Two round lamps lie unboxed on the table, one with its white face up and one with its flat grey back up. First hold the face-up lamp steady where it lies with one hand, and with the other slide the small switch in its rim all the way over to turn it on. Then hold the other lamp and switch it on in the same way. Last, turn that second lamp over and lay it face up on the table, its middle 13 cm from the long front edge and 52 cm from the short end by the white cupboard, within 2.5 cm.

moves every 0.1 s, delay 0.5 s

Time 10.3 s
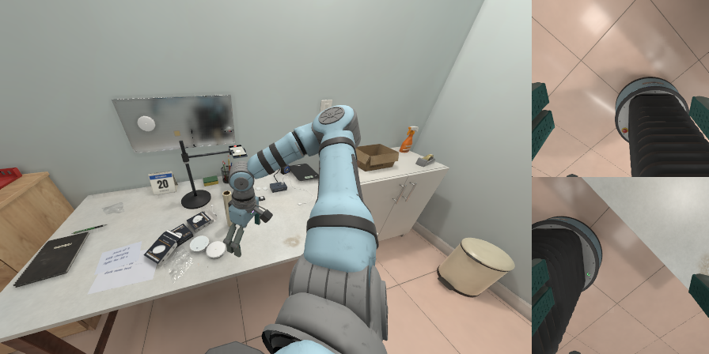C532 R483616344500600500548500588120e535529341 L355618245500600500549500587120e405578217

hold
R500500501
R499498505501499502500
R497496512503498504500
R496495520505498506500
R495495527506498508500
R493495531507497510500
R490497533508497510500
R487499532509498510500e508558501 Le500500500
R483501528508499509500e499573500
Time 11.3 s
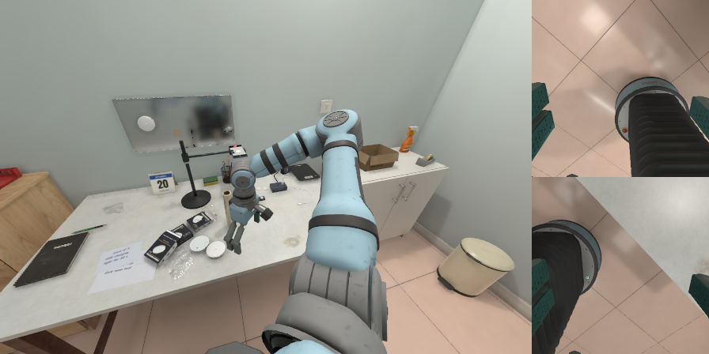C532 R481614349494600503546500589120e540534342 L355618245500600500549500587120e405578217

R477503521506499508500e483570500
R472505515505499507500
R468504508504499506500
R465502500502498504500
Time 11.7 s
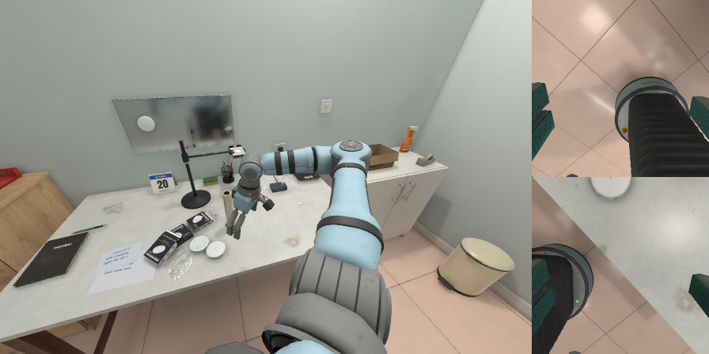C532 R477613363479597512543498590120e548557343 L355618245500600500549500587120e405578217

R465500495501497503500
R469498492501497502500
R476497492500497502500
R485497494500498501500
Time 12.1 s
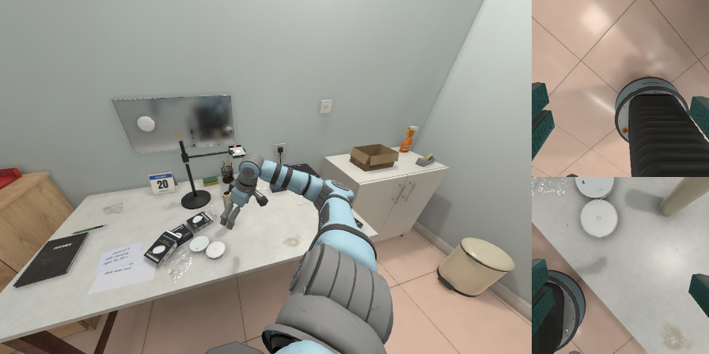C532 R466614370468593516540498591120e537583342 L355618245500600500549500587120e405578217

R493498497
hold
hold
hold
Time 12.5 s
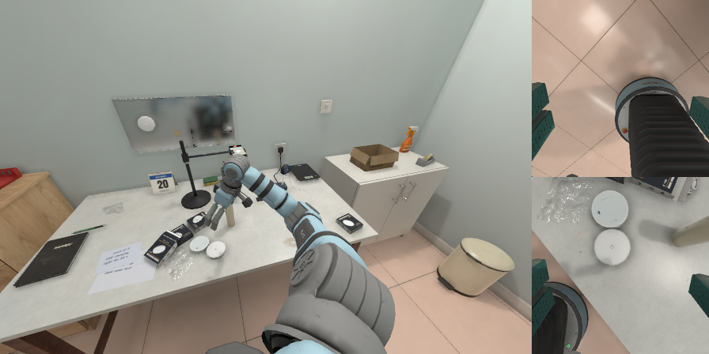C532 R454614368464592514536500593120e519594339 L355618245500600500549500587120e406578217

R500502499 L500501499
R500507499e501507500 L500506499e500507500
R500513500e501514501 L500513500e500514500
R500518500e501519501 L500519500e500520500
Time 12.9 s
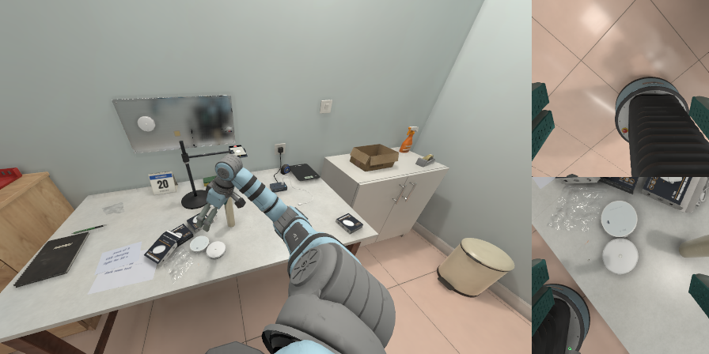C532 R451613367464592514535500594120e516595338 L355618245500600500549500587120e405578217

R500522500e502521500 L500522501e500521500
R500525500e502522499 L500525500e501523500
R500521500e501520500 L500522500e500521500
R500519500e501519500 L500519500e500520500
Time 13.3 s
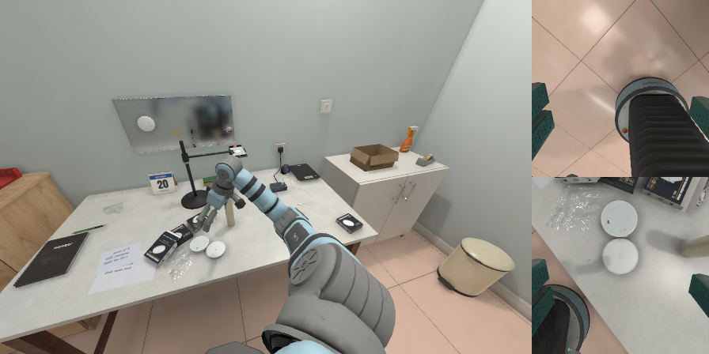C532 R451614367464592514535500594120e516597338 L355618245500600500549500587120e405580217

R500517500e500518501 L500517500e500519500
R500518500e500519500 L500518500e500519500
R500519500e501519500 L500519500e500520500
R500519500e501519500 L500519500e500520500
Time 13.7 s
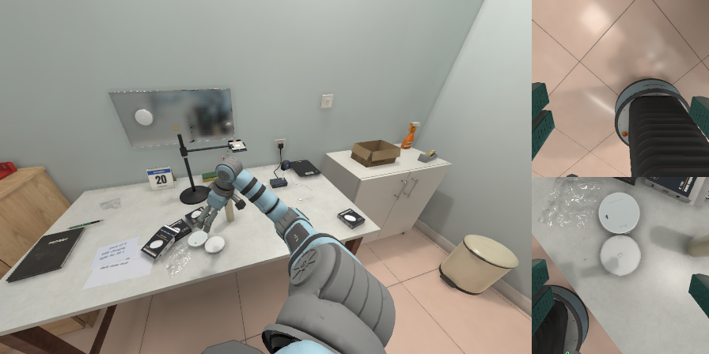C532 R451615367464592514535500594120e517597338 L355620245500600500549500587120e406580217

R500519499e501519500 L500519499e500520500
R500518499e501518500 L500518499e500519500
R500516500e500517501 L500517500e500517500
R500517500e500518501 L500517500e500518500
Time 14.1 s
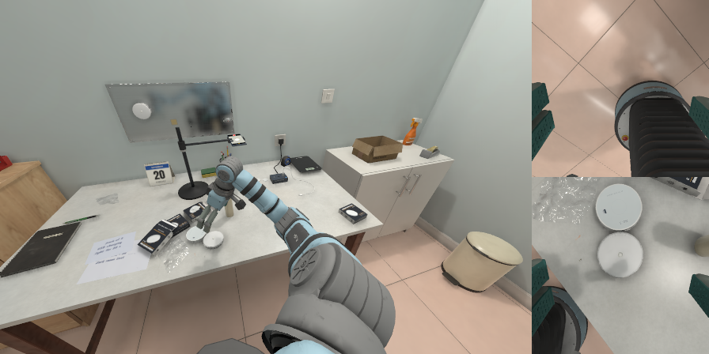C532 R451615367464592514535500594120e517597338 L355620245500600500549500587120e406580217

R500518500e500519501 L500518500e500519500
R500517500e500519501 L500517500e500519500
R500513500e499517502 L500513500e499517501
R500507500e499510502 L500507500e499510501
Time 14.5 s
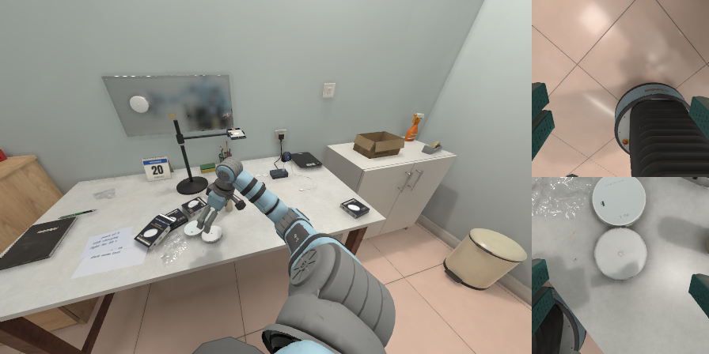C532 R451615367464592514535500594120e517596338 L355620245500600500549500587120e406579217

hold
hold
hold
hold
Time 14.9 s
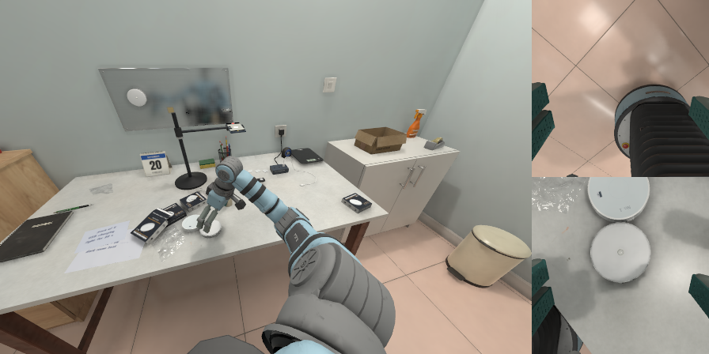C532 R451614367464592514535500594120e517596338 L355618245500600500549500587120e405578217

R499501500500499500484
R494504502
R489508504
R485516505
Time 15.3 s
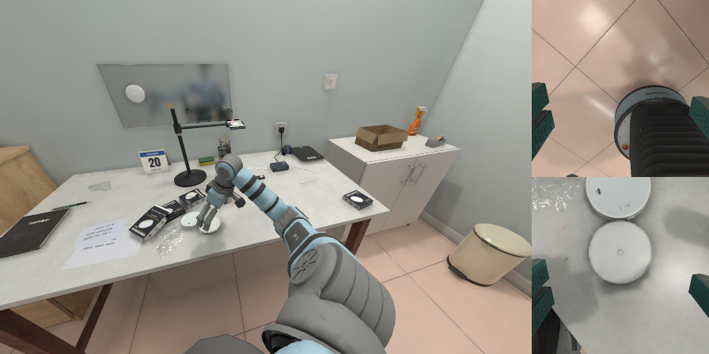C532 R451613367464592514535500594120e516595339 L355618245500600500549500587120e405578217

R483523505
R488523504
R494519502
R498515500
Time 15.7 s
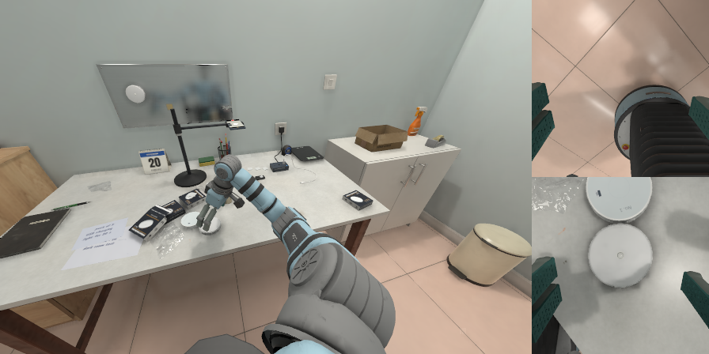C532 R448616368464592513534500594104e513597338 L355618245500600500549500587120e405578217

R499510500
R500505500
hold
hold
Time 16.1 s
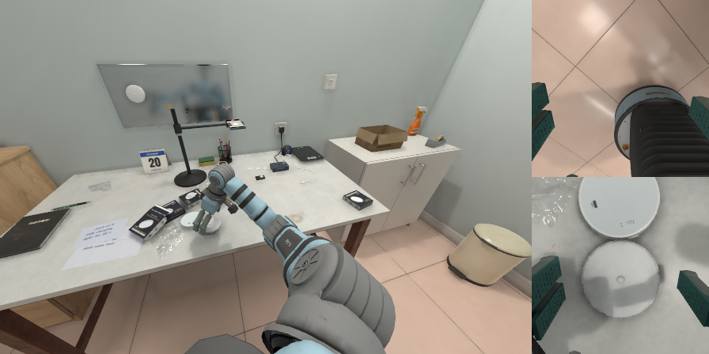C532 R443625369464592513534500594104e508601334 L355618245500600500549500587120e405578217

hold
R500500500500500500471 L503504508504502500460
L505509518508504499460
L508515528512506499460
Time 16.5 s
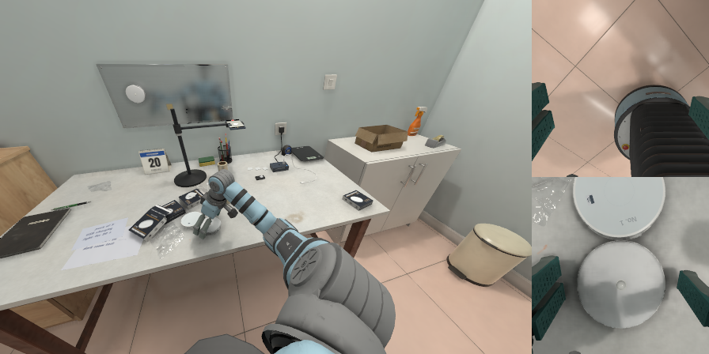C532 R443627369463592513534500594104e509602333 L355618245500600500549500587120e405578217

L511518536516507498460
L514517540519507498460
R501498500 L516514541521506498460
R503489498500501500500 L517511542522505497460
R502478496501503501490 L518508541522504496464
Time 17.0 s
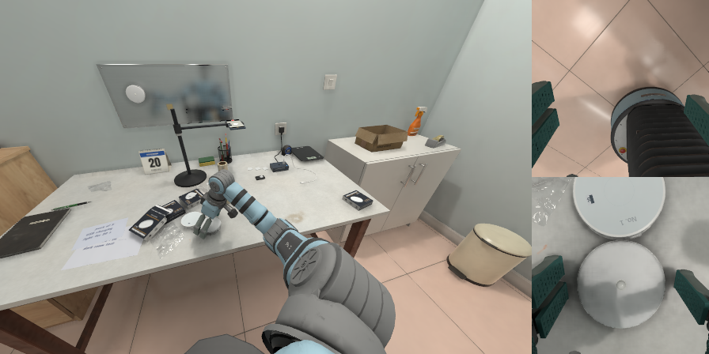C532 R443627370463592513534500594081e509602333 L357621252501599510553491584087e407581218

R491467492503508505500 L520504541523503496500
R479462488505514509500 L521501540524503495500
R468468484504519512500 L521497538524501495500
R461478482503522513500 L520494536524499494500
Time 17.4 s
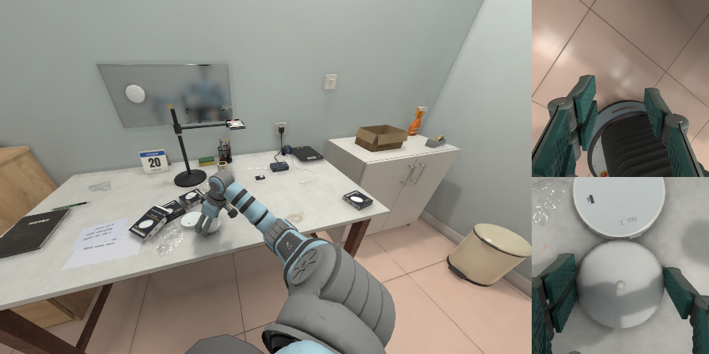C532 R444625369463592514535500594081e509602333 L364628270508592538560465572016e410588218

R458485481500525512500 L519491534524498493500
R459489481496525510500 L517488530523498492500
R458492480494526508500 L516485528523496491500
R459495480493525506500 L513484525522495491500
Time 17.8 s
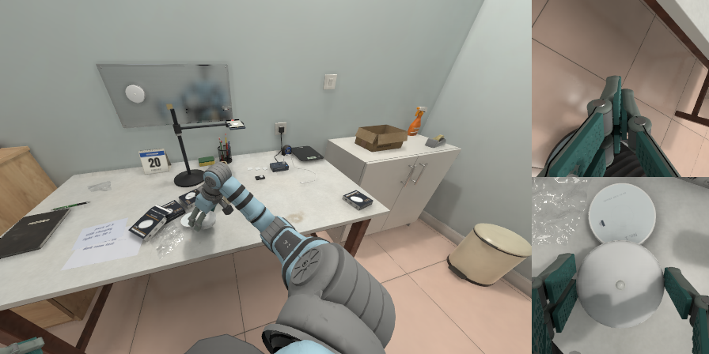C532 R438613366458587525549499587081e501602331 L372629286515577562560443557000e414594218

R460496479492525503500 L510484522522494490500
R460498478491526499500 L508483521521492489500
R459500476492525498500 L504483519520491488500
R460500475494524499500 L501485517518491488500
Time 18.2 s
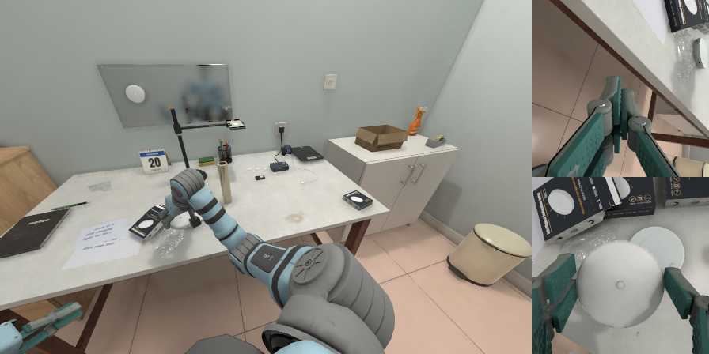C532 R418607357459582539580513558081e477604315 L381623302520546586549419532000e420601219

R466501475496519501500 L500489516515491489500
R473502478498513503500 L499493515511492491500
R481503482499507503500 L500495514506495494500
R488502487500503502500 L501498512502497497500
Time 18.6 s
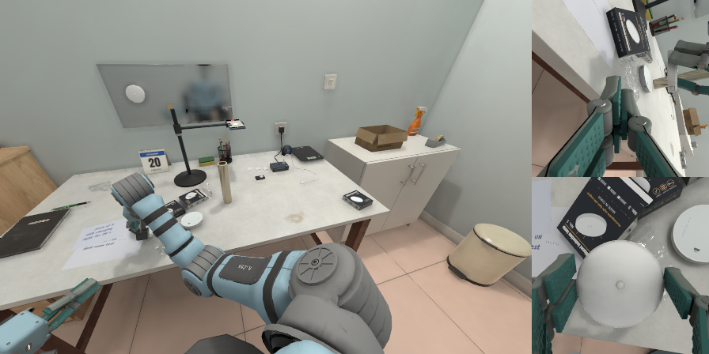C532 R402606349474587541595517525081e458590302 L384617310516519597535407513000e425605220

R494501493 L501500507
hold
hold
hold
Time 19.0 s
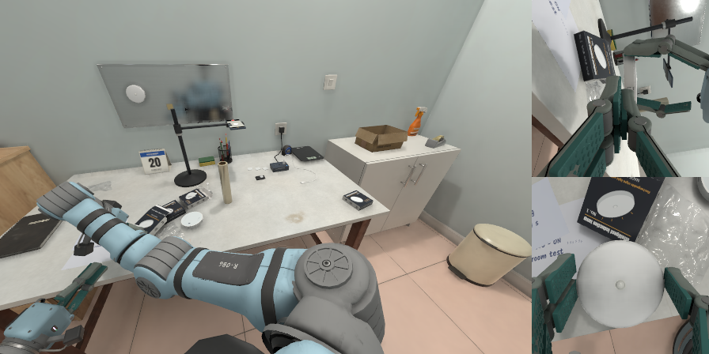C532 R389608340486589542599516498081e450575296 L384613317506498600520402497000e427604223

R500500500 L500500501
L499499502
L499499504
L500500505
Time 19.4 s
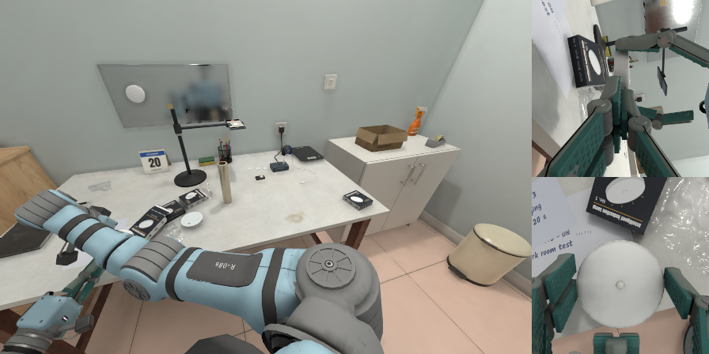C532 R387608337485589543598518497081e450575295 L384612320504498600518402497000e427604224

L500500505500500500500
L500499505
L500500505
L500500505
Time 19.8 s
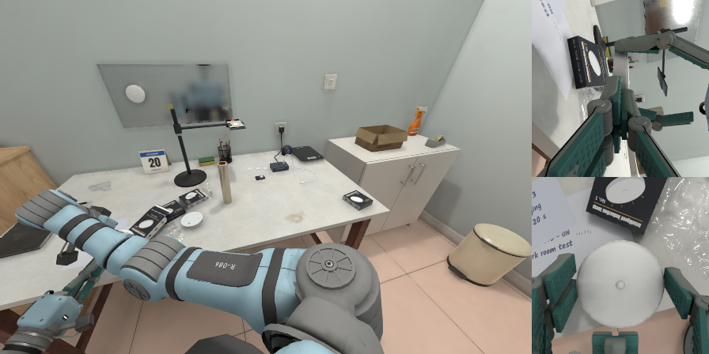C532 R387608337485589543598518497081e450575295 L384612321504497600518402497000e426602225

R500499499 L500499499
L500499498
hold
hold
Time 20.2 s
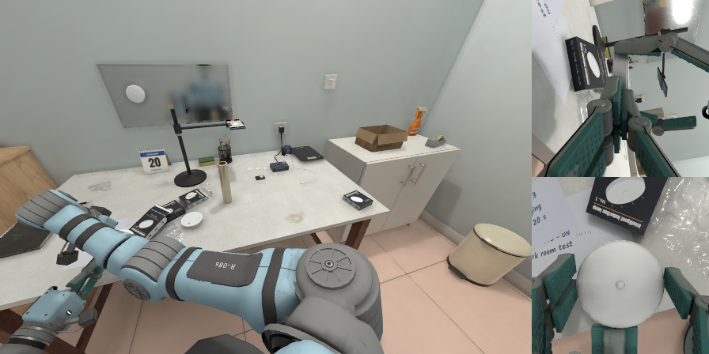C532 R387608338485589543598518496081e450575295 L384612323504497600518402496000e425599226

hold
hold
L502500500
L504501500
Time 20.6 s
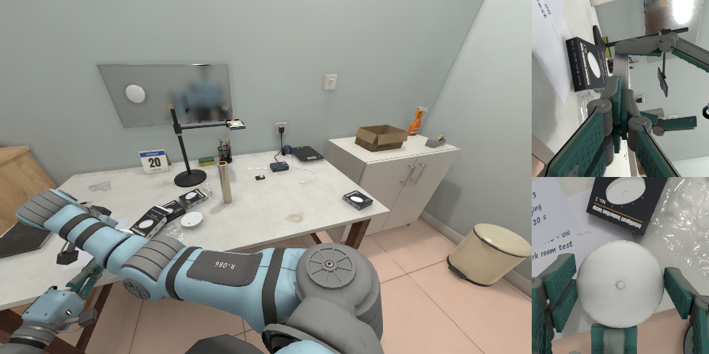C532 R387608337485589543598518497081e450574295 L384612323504497600518402497000e425600226

L506501500
L507501499
L505500497
L502500493
L500500488
L500501486
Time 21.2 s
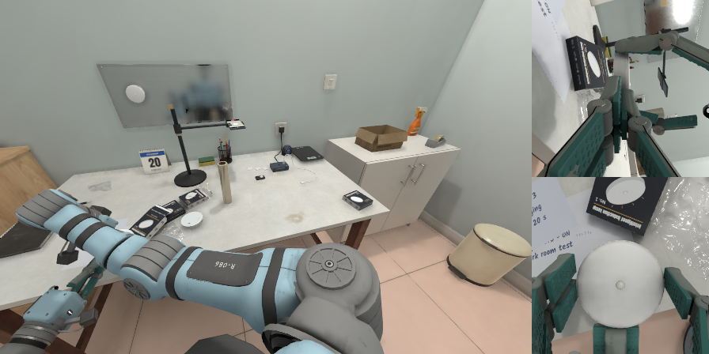C532 R387608337486589543598518497081e450574295 L385613323504498600518402497000e427602226

L501500490
hold
hold
hold
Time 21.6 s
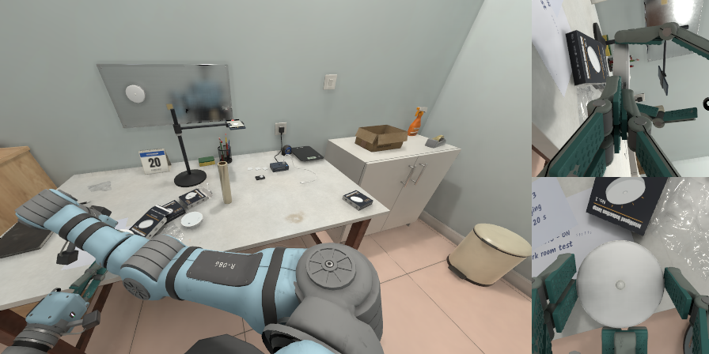C532 R387608337485589543598518497081e450574295 L386613320504498600518402497000e430606224

L499500500
L498500502
L498499503
L498499504
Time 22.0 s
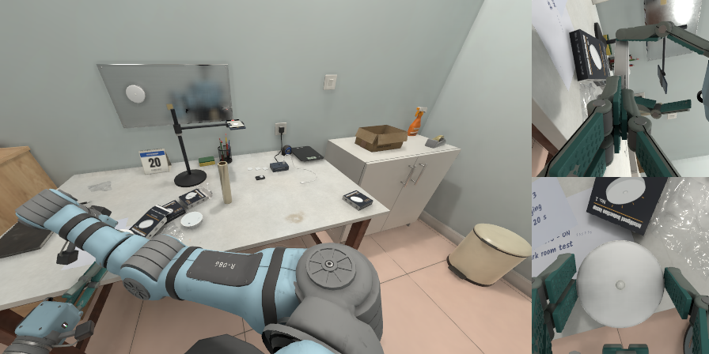C532 R387608337485589543598518497081e450574295 L386613317504498600518402497000e431608222

L497499505
L497499504
L497499504
L497499504
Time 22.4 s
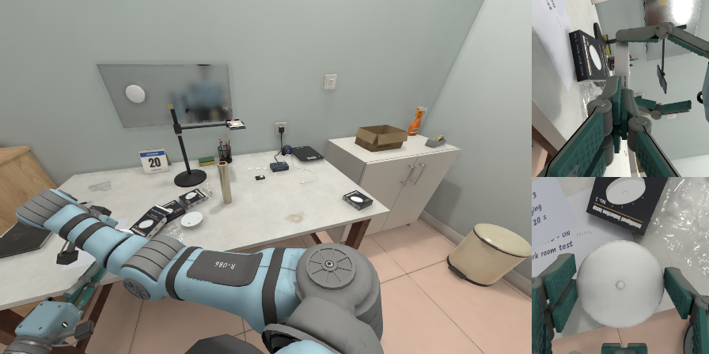C532 R387608337485589543598518497081e450574295 L386613318504497600518402497000e430607223

L498499504
L499499505
L500499505
L500500505
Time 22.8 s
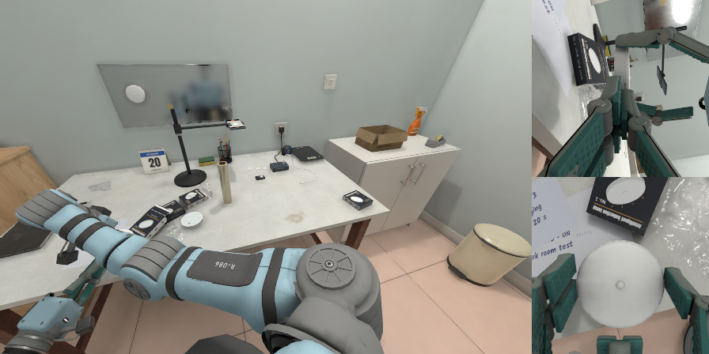C532 R387608337485589543598518497081e450574295 L385613320504497600518402496000e427604224

L500500505
L500499505
R500500499 L500500499
hold
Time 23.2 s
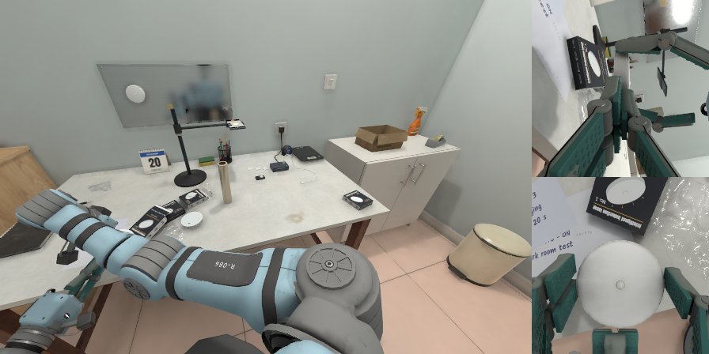C532 R387608337485589543598518497081e450574295 L384612322504497600518402496000e426600226

hold
hold
hold
hold
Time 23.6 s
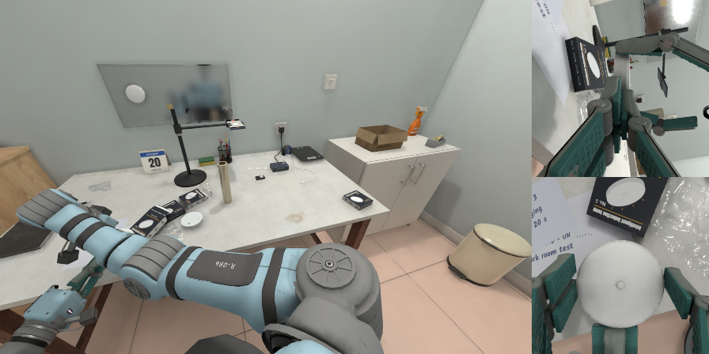C532 R387608338486589543598518496081e450574295 L384612323504497600518402497000e425599226

L501499501
L502499502
L504500502
L506500502
L507500501
L507501500
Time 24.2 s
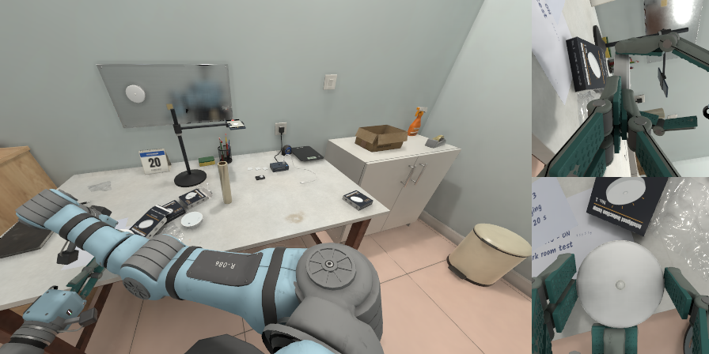C532 R387608338486589543598518497081e450574295 L384612323504497600518402497000e425599226

R500499498 L505501498
L503500494
L501500488
L500501485
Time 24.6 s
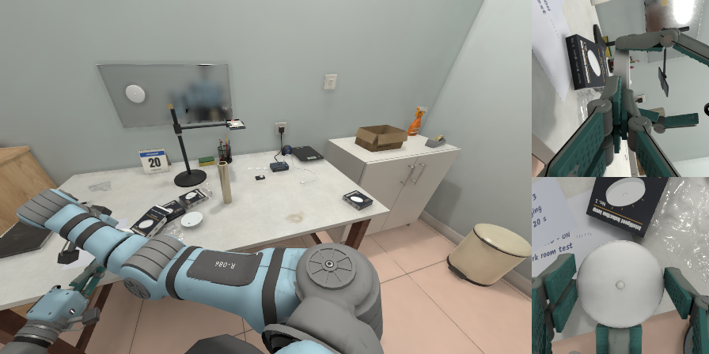C532 R387608338486589543598517497081e450574295 L386613323504498600518402497000e427602226

L500500491
L500499497
hold
hold
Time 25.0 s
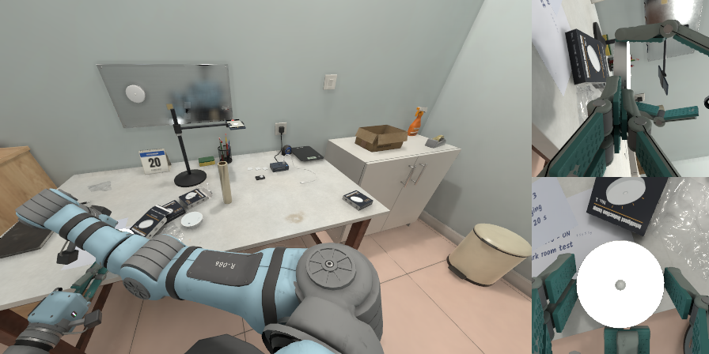C532 R387608337485589543598518497081e450574295 L387613320504498600518402497000e430606224

R509497508500497500500
R518495517501493499500
R530496525502486499500 L501500500
R541498529504478499500
R544501527507475499500
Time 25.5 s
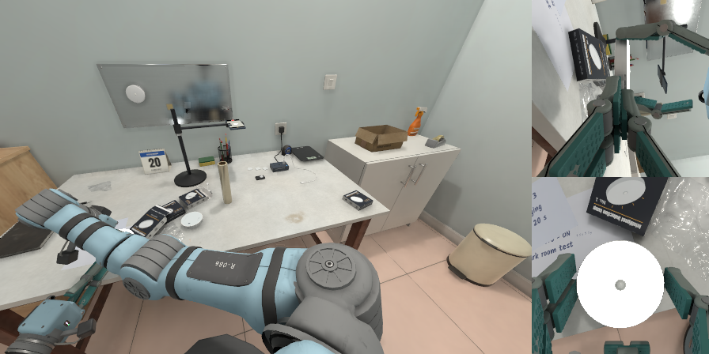C532 R387608337485589543598518497081e450574295 L387613318504497600518402497000e431608223

R544503525508474499500
R542504523508474497500
R542505522507474495500
R542508521506473493500
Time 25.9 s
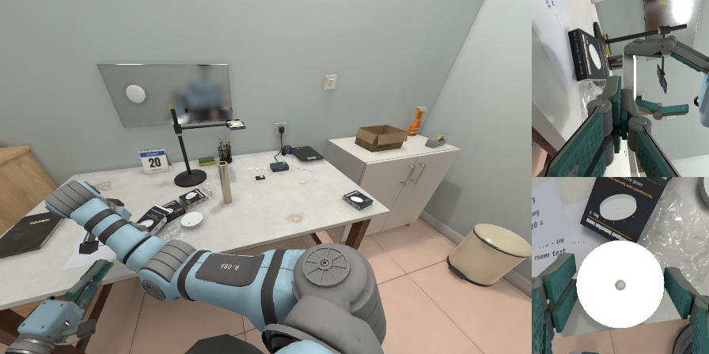C532 R396606345477588541597519514081e458590301 L387613318504497600518402497000e431608223

R542510521504473492500
R541513520501474490500
R540516519499474488500
R535520516497478489500
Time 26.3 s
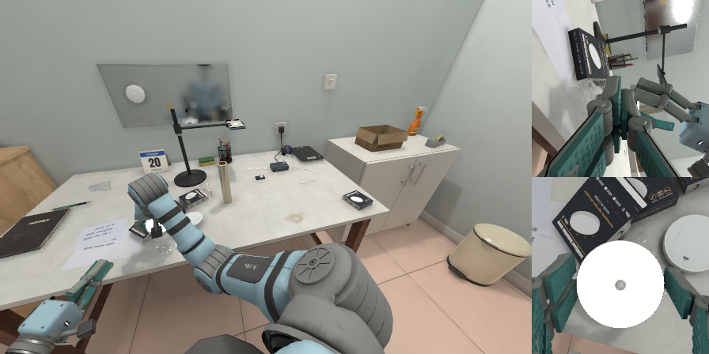C532 R418608357460583538580512558081e477603315 L387613318504497600518402497000e431608223

R528523513496483492500
R518524509497490495500
R509523504499495497500
R504518501
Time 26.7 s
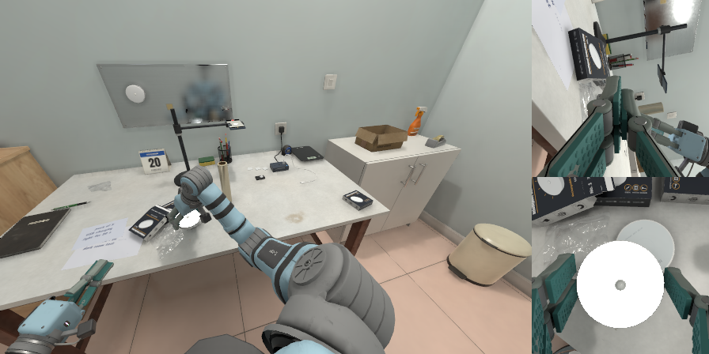C532 R435613365459588524551500586081e499602331 L387613318504497600518402497000e431608223

R501512500
R501506500
hold
hold
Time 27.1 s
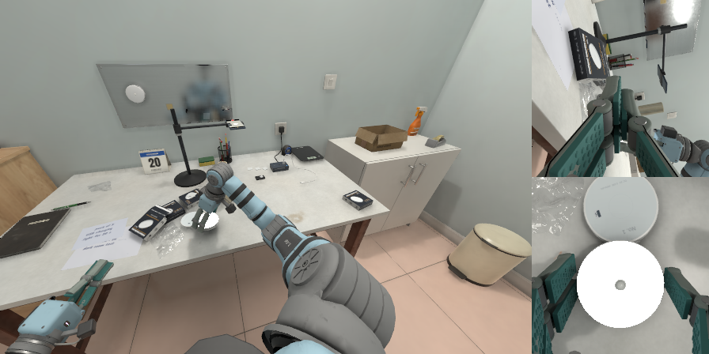C532 R444624369463592513535501594081e509601334 L387613318504497600518402497000e431608222

hold
R500501500500500500523
hold
hold
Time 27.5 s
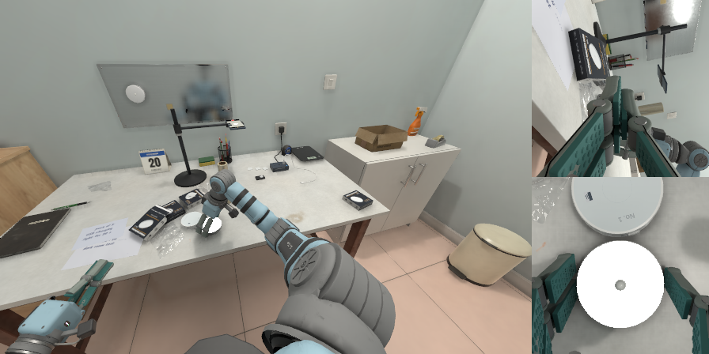C532 R444627370463592514535500594081e510602333 L387613318504497600518402497000e431608223

hold
hold
hold
R499495500500499500500
R499488500
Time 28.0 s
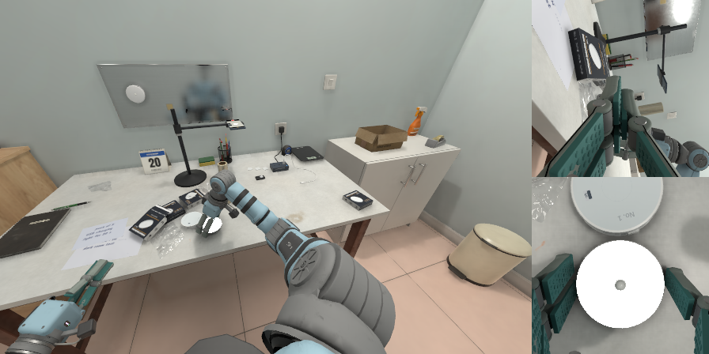C532 R444628370463592514535500594098e510602333 L387613318504497600518402497000e431608223

R496481502500497500500
R491475504500493500500
R486476506500490500500
R484482508500488500500
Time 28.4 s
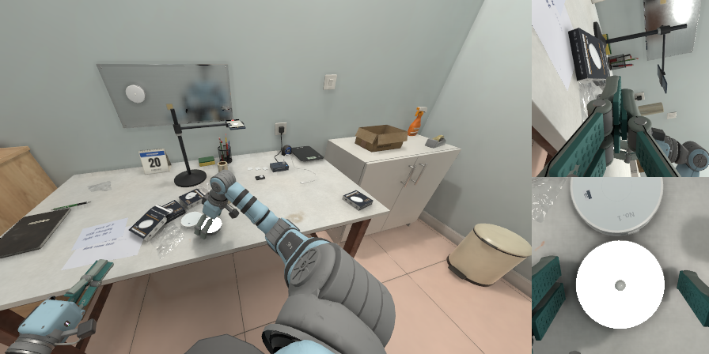C532 R444627370463592513534500594104e510602333 L387613318504497600518402497000e431608223

R482488509500486500500
R482492509501486500500
R484496507502489501500
R489498506502492501500
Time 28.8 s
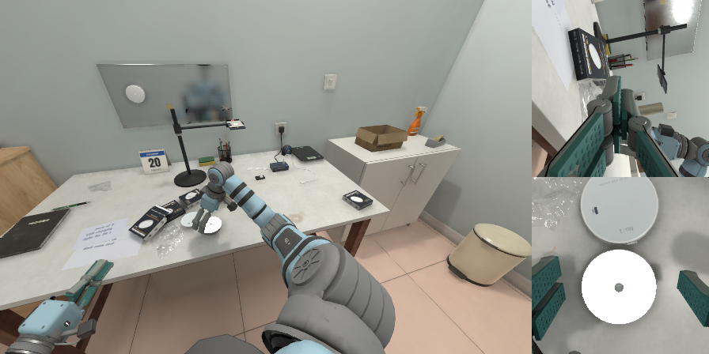C532 R440617371462592509525500597104e503597336 L387613318504497600518402497000e431608223

R494499503501495500500
hold
R499500501
hold
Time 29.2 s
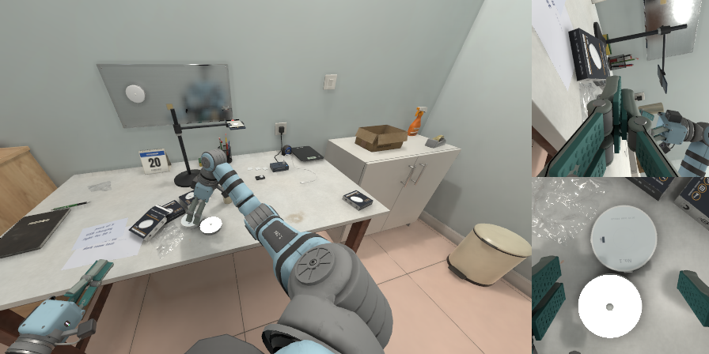C532 R434614375461592501507501600104e493589337 L387613318504497600518402497000e431608223

R500500500
R497502499
R491505500500502501500
R486511500501503501500
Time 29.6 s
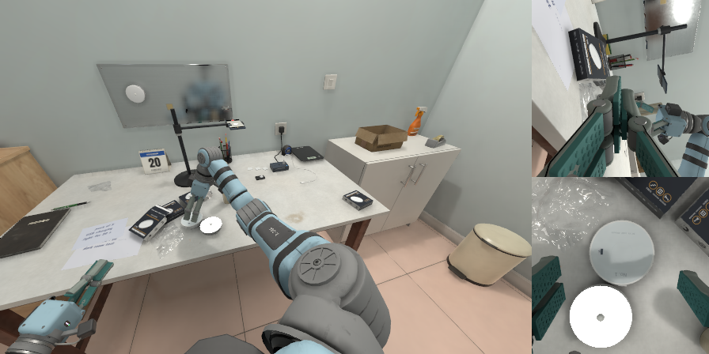C532 R432613376461592499500501600104e490587337 L387613318504497600518402497000e431608223

R484519500501503500500
R486522500501503500500
R491521501
R497517500
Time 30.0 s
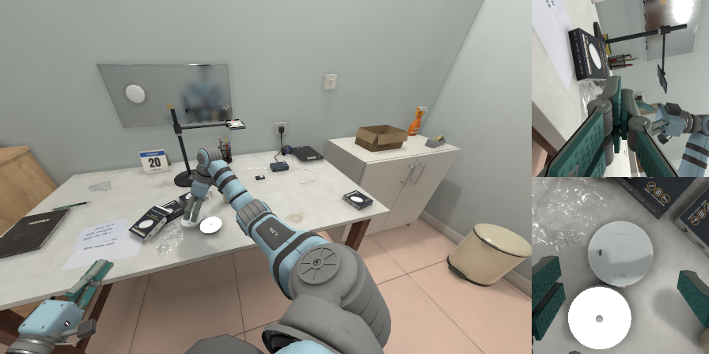C532 R429615376461592500501501600104e489587336 L387613318504497600518402497000e431608223

R500512500
R500507500
hold
hold
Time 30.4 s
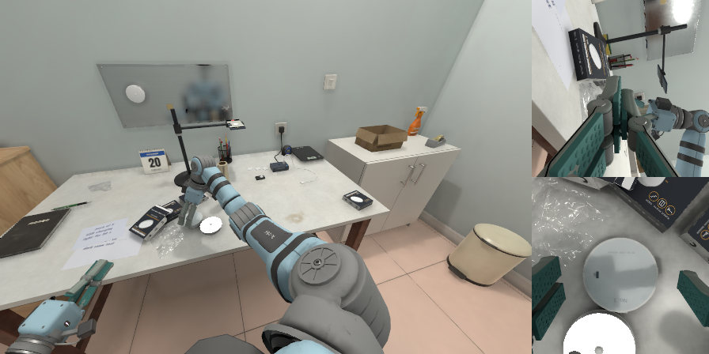C532 R424624376461592502505500600104e485589333 L387613318504497600518402497000e431608223

R500500500
hold
R500500500500500500471
hold
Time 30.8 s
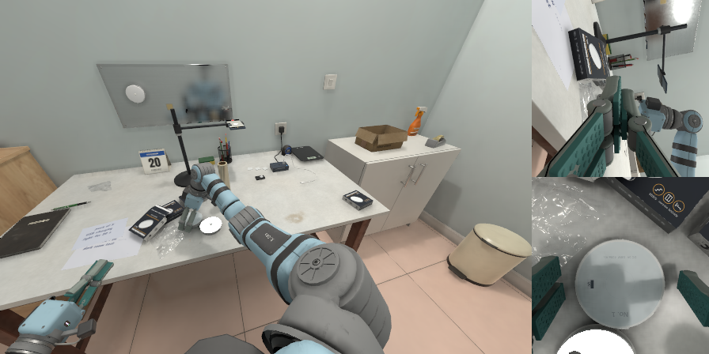C532 R424627376461592503505499600104e486591332 L387613318504497600518402497000e431608223

hold
hold
hold
hold
R498493500500501500500
